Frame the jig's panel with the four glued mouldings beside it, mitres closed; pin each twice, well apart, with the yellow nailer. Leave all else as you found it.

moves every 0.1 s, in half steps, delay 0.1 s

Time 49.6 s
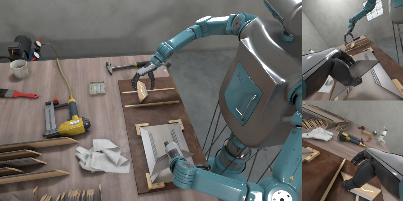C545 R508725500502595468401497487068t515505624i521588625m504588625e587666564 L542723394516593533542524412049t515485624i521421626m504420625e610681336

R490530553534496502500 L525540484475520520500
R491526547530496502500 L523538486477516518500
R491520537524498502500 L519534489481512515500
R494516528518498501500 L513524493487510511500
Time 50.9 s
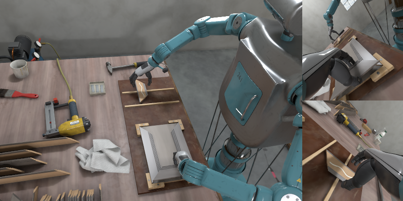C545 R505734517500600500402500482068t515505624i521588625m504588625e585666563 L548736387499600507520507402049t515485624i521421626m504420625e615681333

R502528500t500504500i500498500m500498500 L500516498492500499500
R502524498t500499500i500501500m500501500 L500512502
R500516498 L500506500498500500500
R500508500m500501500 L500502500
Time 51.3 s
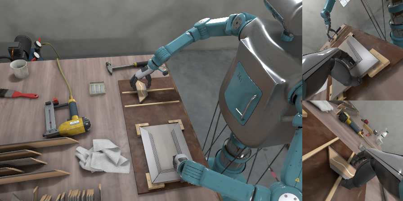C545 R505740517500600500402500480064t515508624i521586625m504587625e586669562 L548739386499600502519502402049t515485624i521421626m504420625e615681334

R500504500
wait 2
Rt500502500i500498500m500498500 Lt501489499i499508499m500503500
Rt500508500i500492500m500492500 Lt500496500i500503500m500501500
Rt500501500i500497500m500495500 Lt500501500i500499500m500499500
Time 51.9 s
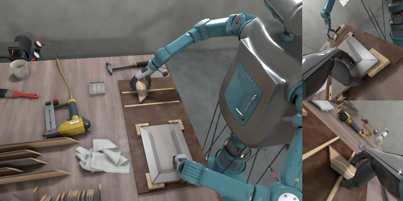C545 R505740517499600500402499480066t515507624i521587625m504587625e586669561 L548739386500600501519501402050t515485624i521421626m504420625e615681334

Rt500504500i500496500m500499500 Lt500501500i500499500m500499500
Rt500509500i500494500m500498500 Lt500502500i500498500m500498500
Rt500512499i500492499m500497499 Lt500502500i500498500m500497500
Lt500505500i500495500m500495500
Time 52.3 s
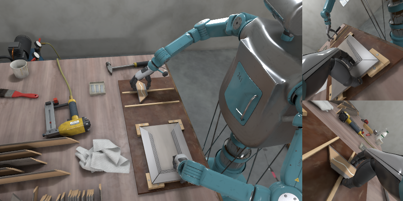C545 R505740517499600500402499480056t515512625i521584625m504583625e586669561 L548739386499600501519501402053t515487625i521419626m504419625e615681334

Rt500509498i500492499m500495499 Lt500507500i500493500m500493500
Rt500509499i500492500m500495500 Lm500495500
hold
hold
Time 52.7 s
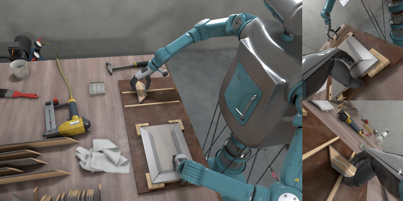C545 R505741517499600500402499480050t515516624i521581625m504581625e586669561 L548739386499600501519501402066t515493625i521413626m504412625e615681334

hold
L498500500
L480498501502500500500
L460498503504498500500
L463500509
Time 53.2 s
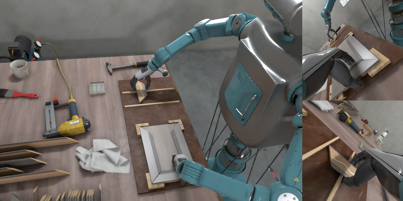C545 R505740517499600500402499480050t515516624i521581625m504581626e586669561 L547739386499600502519502402068t515494625i521412626m504412625e613681334

L481500515
L495500512
hold
L500500498
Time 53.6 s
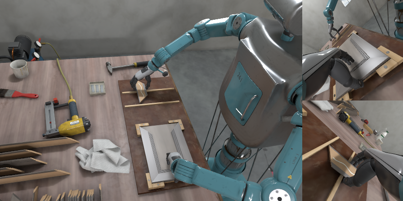C545 R505740517499600500402499480050t515515624i521580625m504581626e586669561 L542739388500600503520503402068t515495625i521412626m504412625e609682337

L503498492t501499500
L503498492
hold
hold
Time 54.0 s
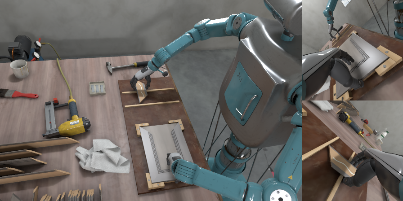C545 R505740517499600500402499480050t515515624i521580625m504581626e586669561 L542739387499600503520503402068t515495625i521412626m504412625e610682337

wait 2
R500500500 L500496500
R500496500 L500490500
R500488500 L500482498
R500478500t501510499 L498474498
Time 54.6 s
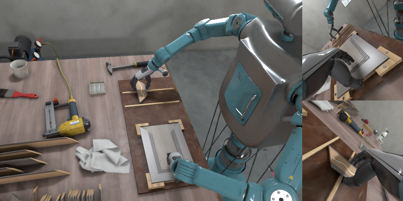C545 R505740517500600500402500480050t515515624i521580626m504581626e586669561 L542737387499600503520503402068t515495625i521412626m504412625e610682336

R500464500 L484466499504498498500
R500454494496500500500 L472462500508494495500
R504450476486502499500 L472462506515488487500
R507454456476502498500 L479464511521484481500
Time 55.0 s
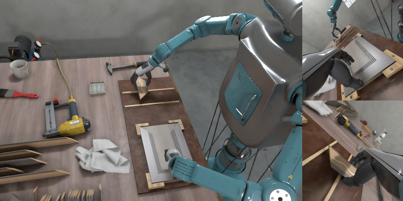C545 R505732516499600498402499481050t515515624i521580626m504581626e586666564 L539730387502600507523506403068t515495625i521412626m504412625e607680336

R510464445470504496500 L481466515523480480500
R510470443468504496500 L483470515525480480500
R510474443468504498500 L483470515525480482500
R510476443470504498500 L485470515525480480500
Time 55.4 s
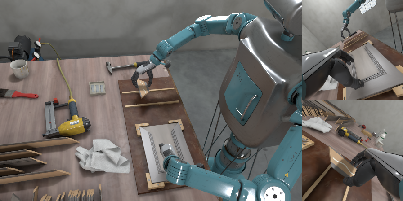C545 R507725504501597477401497484050t515515624i521580626m504581626e586665564 L535723391515596525538518409068t515494625i521412626m504412625e603680339

R510476443470504498500 L485470515523480480500
R510476443468504498500 L485470515523480480500
R510476445468504496500e500510494 L485470515525480482500
R512474443468502496500 L485472515525480480500
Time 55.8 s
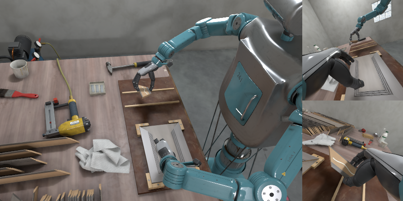C545 R509719491501590456401495488050t515515624i521580626m504581626e587668563 L533716395523587544554526420068t515494625i521412626m504412625e602680341

R512476443468502498500 L485472515525480480500
R510478443468504498500 L485472515523480480500
R510478443470504498500 L487472515523480480500
R510476443470504498500 L487472515525480482500
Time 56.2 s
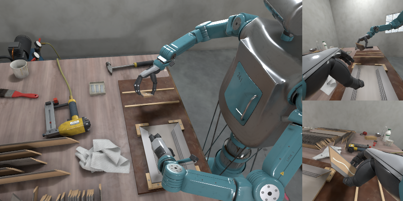C545 R511714478501577437401495491050t515515624i521580626m504581626e588672561 L530710399528573562569529434068t515494625i521412626m504412625e601682343

R510476443468504498500 L487472515525480482500
R512478441468504498500 L487472515525480480500
R512478441470504498500 L487472517525482480500
R510478443470504498500 L487472517525480480500
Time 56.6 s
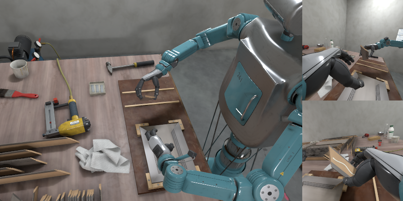C545 R513708465500561421400494495050t515515624i521580626m504581626e589679555 L527703403527556578582529450068t515494625i521412626m504412625e602684344

R510478443468504496500 L489472517525480480500
R512478441468504496500 L489474515525480480500e516510501
R512478441470504498500 L489474517523480480500
R510480441470504498500 L489474517523480482500
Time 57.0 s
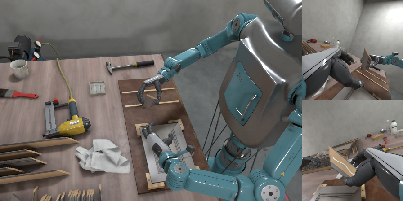C545 R515703452499542409400496499050t515515624i521580626m504581626e592688547 L524696407523537590592523467068t515494625i521412626m504412625e605687346

R510480441468504498500 L489472517525480482500
R512480439468504498500 L489472517525480480500
R512478439470504498500 L489472517525480480500
R510480441470504496500 L489472517525480482500
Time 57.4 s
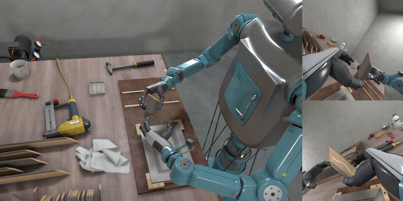C545 R517698439497521402400497503050t515515624i521580626m504581626e595696535 L521690411513518597598513484068t515494625i521412626m504412625e609689347

R510482449474504496500 L491476517521484483500
R509484457478504498500 L493482516517486485500
R506488468484502499500 L495486510513490489500
R504492478490502499500 L498490506509492493500
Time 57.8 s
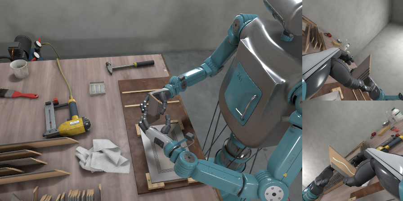C545 R519693428494503400400499505050t515515624i521580626m504581626e598701524 L519684414503503600600502497068t515494625i521412626m504412625e611691348

R501496490 L498494504
R500500496498500500500
R500500500
hold
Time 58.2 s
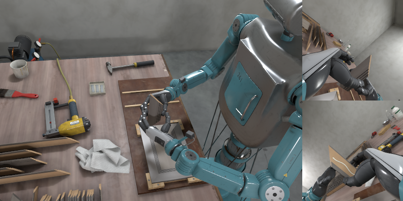C545 R519693426494500400400500506050t515515624i521580626m504581626e599702520 L519683415500500600600500500068t515494625i521412626m504412625e612692348

hold
hold
L499500512502500502500
L496502522t500495500i500503500m500502500
L496502530502498502500t500499500i500501500
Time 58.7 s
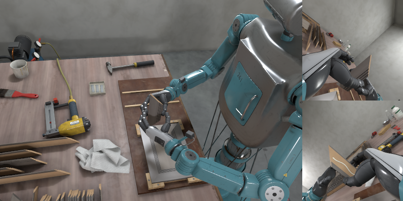C545 R519693426494500400400500506050t515515624i521580626m504581626e599702521 L519683415501500600600500499068t515494625i521412626m504412625e612692349

L498500530t500498500m500501500
L500500526t500494500i500504500m500503500
L499500518t500499500i500501500m500501500
Lt500495500i500503500m500502500
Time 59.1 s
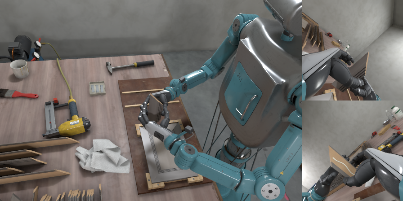C545 R519693426494500400400500506050t515515624i521580626m504581626e599702521 L518683421500499600600501500063t516491625i521414626m504414625e611693352

Lt499503500i500499500m500499500
hold
hold
Lt500494500i500505500m500506500
Lt500490500i500510500m500511500
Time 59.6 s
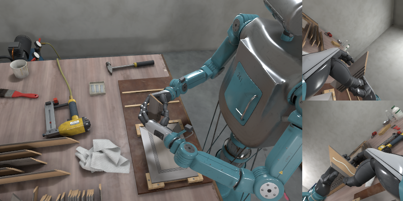C545 R519693426494500400400500506050t515515624i521580626m504581626e599702521 L518683422500499600600501500062t515492625i521415626m504414625e611693352

Lt500497500i500502500m500501500
Lt500494499i500503499m500500499
Lt501489498i500504499m500500499
L500500500
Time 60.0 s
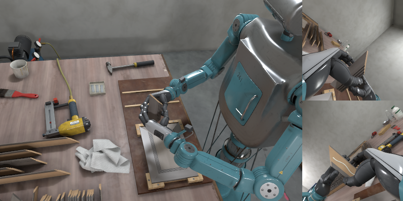C545 R519693426494500400400500506050t516515624i521580626m504581626e599702521 L518683422500499600600501500053t515487625i521420625m504418625e611693352

Lt500487498i500508499m500505499
Lt500487498i500509499m500506499
Lt500487499
Lm500505500
hold
Rt500507499i500495499 Lm500504500
Rt500502500i500498500m500499500
Rt500499500i500501500m500501500
Rt500499500i500501500m500502500
Rt500498500i500502500m500502500
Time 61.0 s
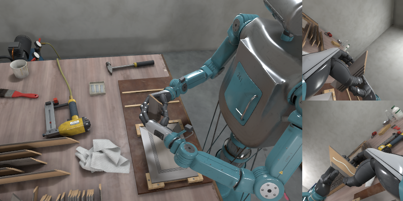C545 R519693426494500400400500506052t516515625i521581626m504581626e599702521 L518683422500499600600501500050t515486624i521421625m504421625e611693352

Rt500497500i500502500m500502500
Rt500493500i500506500m500505500
Rt500493500m500505500
Ri500503500
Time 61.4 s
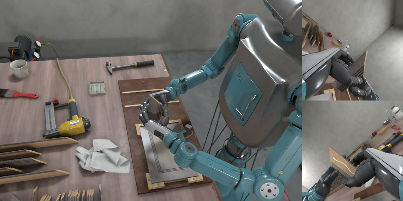C545 R519692426494500400400500506058t516511625i521584626m504584626e599702521 L518683422500499600600501500050t515486624i521421625m504421625e611693352

Rt499498500m500501500
hold
hold
R500500504 L500500498
R500500522 L503502480498502502500
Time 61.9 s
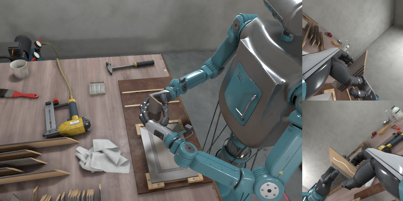C545 R519693426494500400400500506066t515507625i521587626m504587626e599702521 L518683422500499600600501500050t515486624i521421625m504421625e611693352

R499498542502500500500 L504508464494506506500
R488492555510500503500 L510518479485512511500
R474486558518498505500 L514526505477518516500
R463480548526496506500 L517528521475520518500
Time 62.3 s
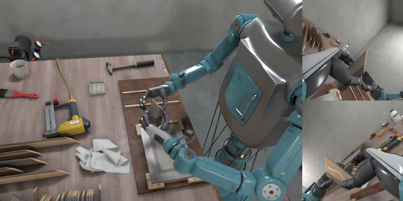C545 R517692435494504400400498506066t515507625i521587626m504587626e598700528 L520686418506507600600507494050t515486624i521421625m504421625e611693351

R456476533530496506500e445466536 L518530523475522518500
R454474525530496508500e442464528 L522530524473522518500
R454476525530496508500e442460526 L522530524473522518500
R454476527532496508500 L524530526473520520500
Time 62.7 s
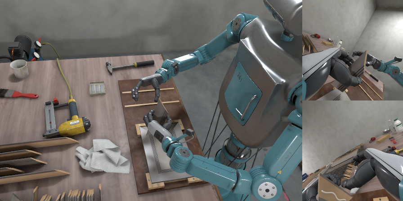C545 R509687443496525403400493502066t515507625i521587626m504587626e588693537 L525693423518527595596518476050t515486624i521421625m504421625e608691351

R454476527532496508500 L526530528475520520500
R454476525530496508500 L528528528475522518500
R454476523530498508500 L528528526475522518500
R454476525532498508500 L526530526473520518500
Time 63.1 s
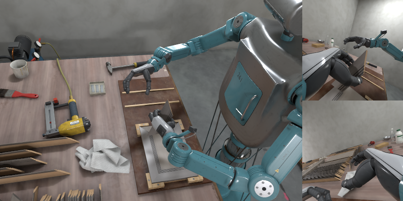C545 R499683449497545411401488497066t515507625i521587626m504587626e576683542 L531700428527547584587525458050t515486624i521421625m504421625e605690351

R456474525532496508500 L526530528473520520500
R456476525532496506500 L526530528475522518500
R454476523530496508500 L526530528475522518500
R454476523530496508500 L524530528475520518500
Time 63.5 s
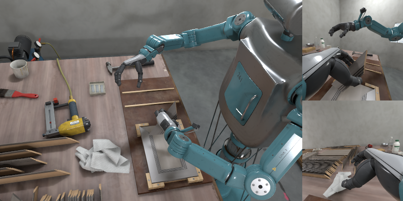C545 R489679455496564423402484491066t515507625i521587626m504587626e567674543 L537708433531565569576527441050t515486624i521421625m504421625e603689352

R454476523532496508500 L524530528473520518500t502486498i499508499
R456476523532498508500 L520530525473522520500
R456478523530498508500 L516530525475522520500
R454478523530496508500 L512532525475520518500
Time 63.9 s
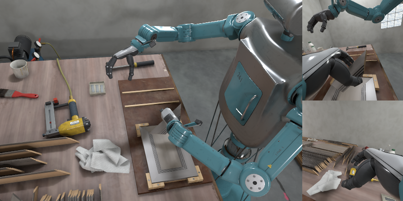C545 R480675460494579439403481485066t515507625i521587626m504587626e558665541 L541715438529582550562524425049t516485624i521421625m504421625e599688353

R454478523532496508500 L508530525475520518500
R456476521532498508500 L502530522475522518500
R456478521530498508500 L498532522473522520500
R454478523530496508500 L494532522473520520500
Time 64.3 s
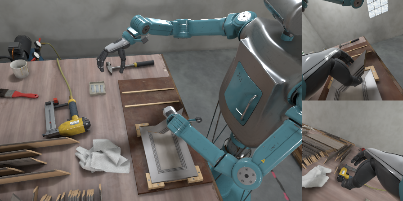C545 R470670466491590458404480478066t515507625i521587626m504587626e551657536 L543722442523593530546517413049t516485624i521421625m504421625e594686357

R454478523532496508500 L492532522475520518500
R456478521532498508500 L487532519475520518500
R456480521530498508500 L483534517475520518500t500487498m501505498
R463482519526496508500 L483530515477518516500
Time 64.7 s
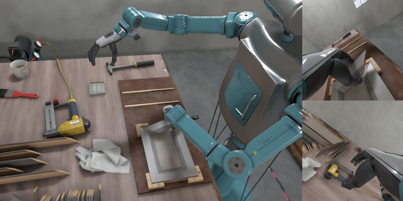C545 R461666472487597479406481472066t515507625i521587626m504587626e546649530 L540730446513599509531505405049t516485624i521421625m504421625e588684364

R469486516522498506500 L485526511481514515500
R477490510516498505500 L489518509487510511500
R485492507512500503500 L492512505491508507500
R492496503506500502500 L496506504
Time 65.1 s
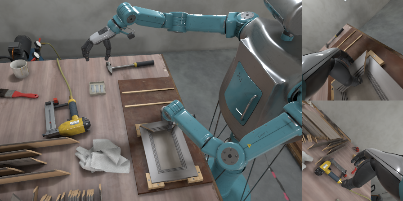C545 R455664476484598492407483467066t515507625i521587626m504587626e543643525 L537735448504600496521495402049t516486624i521421625m504421625e584682370

L500502500498502502500
hold
L500500500
hold
hold
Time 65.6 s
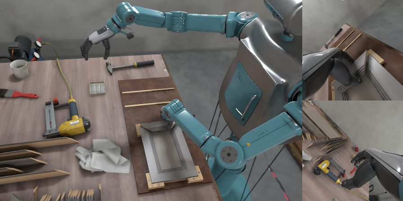C545 R454663476484598494407482467066t515507625i521587626m504587626e542642524 L537735448502600494520494402049t516486624i521421625m504421625e583682371

hold
L500508504504502506500
L498518506505504510500
L500520504505502508500
